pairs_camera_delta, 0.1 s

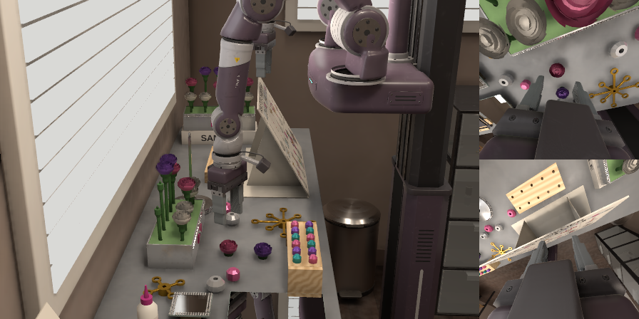R 75 -273 1949, 0 94 35, 31 -33 89, 51. L -26 125 1466, 1 94 35, 53 -30 79, 59. Base. Camera 741, 0 -94 -35

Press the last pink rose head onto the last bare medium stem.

R: position x=-1 y=+0 z=+0 | L: position x=+3 y=+21 z=+6 rotation rx=-0.1 ry=+0.6 rz=+0.6 | base forward=+0 left=+0 turn_left=+0.0
